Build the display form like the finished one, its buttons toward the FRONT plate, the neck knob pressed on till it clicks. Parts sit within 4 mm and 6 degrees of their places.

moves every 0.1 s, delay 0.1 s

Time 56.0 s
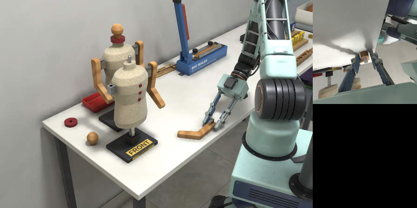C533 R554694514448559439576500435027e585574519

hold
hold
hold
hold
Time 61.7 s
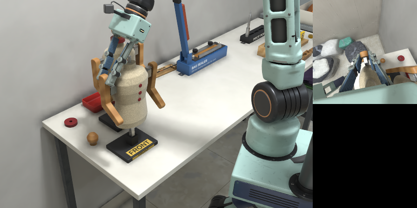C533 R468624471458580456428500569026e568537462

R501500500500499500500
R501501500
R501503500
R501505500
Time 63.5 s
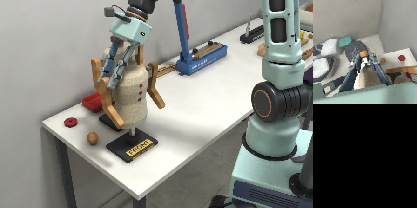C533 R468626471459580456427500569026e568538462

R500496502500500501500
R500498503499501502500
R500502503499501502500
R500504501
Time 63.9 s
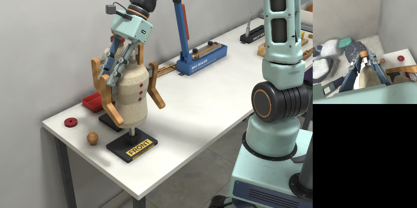C533 R468624472457579456428500570026e569537461

R500506500
R500506500
R500505500
R500505500
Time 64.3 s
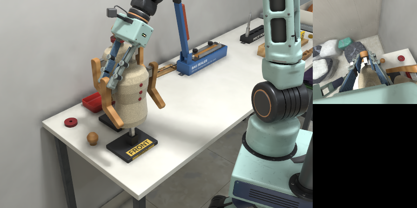C533 R468627472457579456428499570026e569538462

R500505500499500499500
R499506500
R499506501498500498500
R500506500498500498500
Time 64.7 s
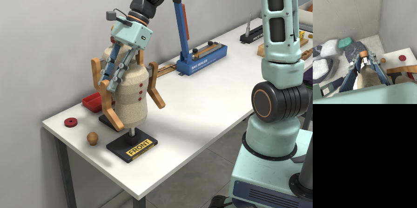C533 R468629472458579455428501569026e568538464

R499504500499500498500
R499502498
R498502498501500499500
R498502498501500499500
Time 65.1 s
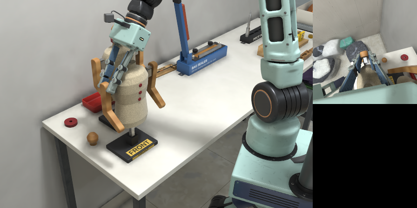C533 R468630472460579454428504569026e566539466

R499502499501500499500
hold
hold
R500500500
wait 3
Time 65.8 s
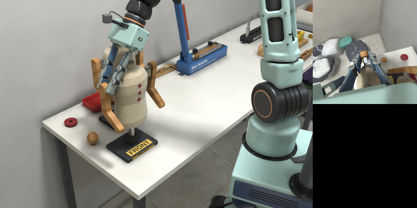C533 R467631471460580455428504569026e566539466

R500500500500500500523
hold
hold
hold
hold
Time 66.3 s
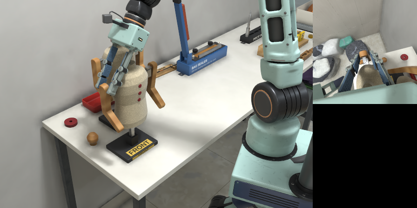C533 R467631471460580455428503569049e566539466

hold
hold
hold
R499489503500502499525
R496478506500505499500
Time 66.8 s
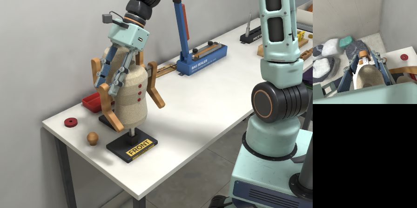C533 R467629472460580455429504570051e566539465

R491477505500511498500
R485482504500516498500
R480489504500518497500
R477493505501519497500
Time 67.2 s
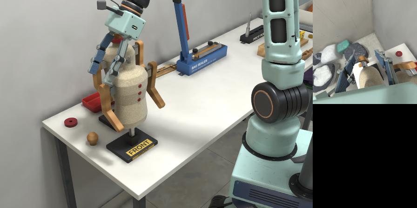C533 R461621474455582464445506584074e567537461

R474498506501519497500
R473502507500519497500
R471509510500519497500
R470514513500520498500
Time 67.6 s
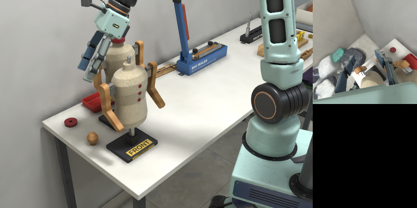C533 R449622477451585479472508596074e562539463

R470520515501519498500
R469525517501519497500
R468530519500519497500
R470533521500519497500
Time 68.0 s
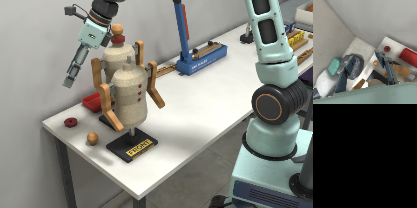C533 R438631483451587491496508600074e554542466

R473536522501520498500
R475537523501520498500
R478538524500519497500
R481538524500519497500
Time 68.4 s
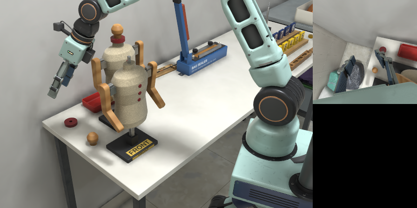C533 R426646493454589505525508596074e538549468

R485536523501519497500
R489535522501519497500
R495532521501520497500
R499529520500520497500
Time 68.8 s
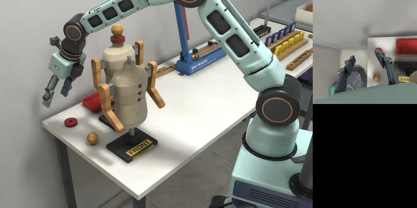C533 R420663504463591518555505583074e520562466

R503525517500519498500
R506524517500519497500
R507523514500519497500
R507522513500518497500
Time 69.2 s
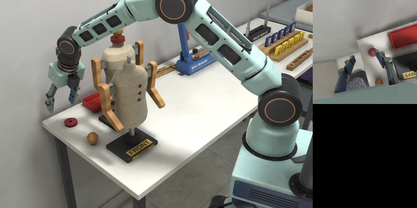C533 R421672510472593526574503567074e514567463

R508523512500516497500
R508523511500513498500
R505522508500508499500
R502518506
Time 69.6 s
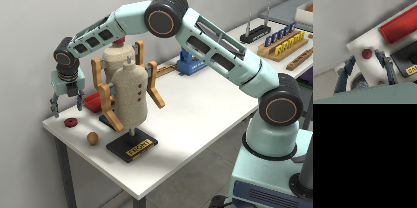C533 R424683515483594530588501548074e507576461

R501510504
hold
hold
hold
R499509501501500500500
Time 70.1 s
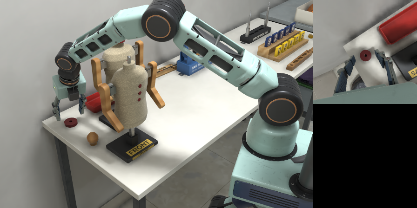C533 R425686516483594531588501548074e506578462

R498517503
R498519504
R498515505
R499509502
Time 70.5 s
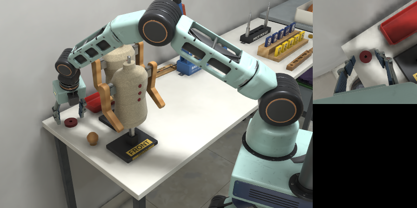C533 R424691517483593531588500548074e504581462

hold
hold
hold
R500500500500500500460
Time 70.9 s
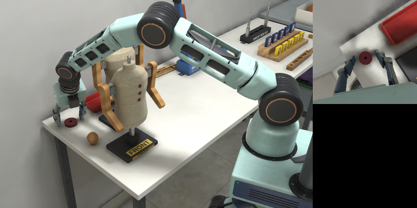C533 R424694518483593531588500548074e503583463

R500500500500500500460
R500500500500500500460
R500500500500500500460
R500500500500500500460
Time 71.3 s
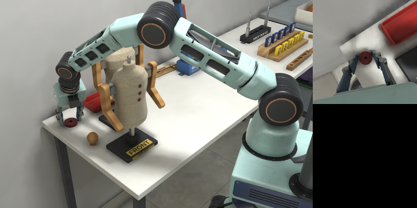C533 R424694518483593531588500548047e503583463

R500500500500500500490
R500500500500500500490
R500500500500500500490
hold
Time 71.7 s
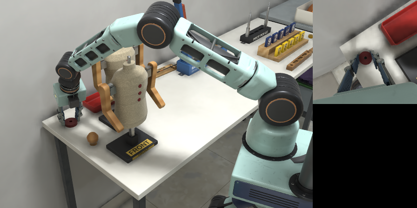C533 R424694518483593531588500548043e503583463

hold
R500487500
R501472499
R503458495
R505452491500501499500
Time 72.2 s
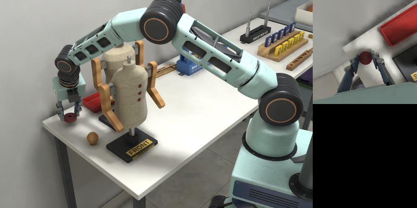C533 R424686517482593531588500548043e505580462

R508450486500502499500
R511452481500503499500
R515456475500504500500
R518460471500506500500
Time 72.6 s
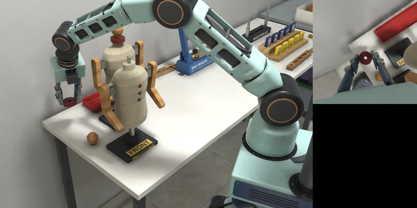C533 R428665510483593532589500545043e513567457

R521464467500507499500
R522465467500508499500
R522463473500510499500
R523458480500511499500
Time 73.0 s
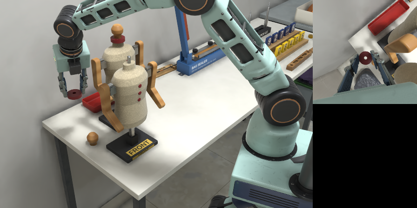C533 R437649497487593534593500536043e523556447

R525456489499510500500
R528455496500509500500
R531456498500509499500
R533460497500508499500
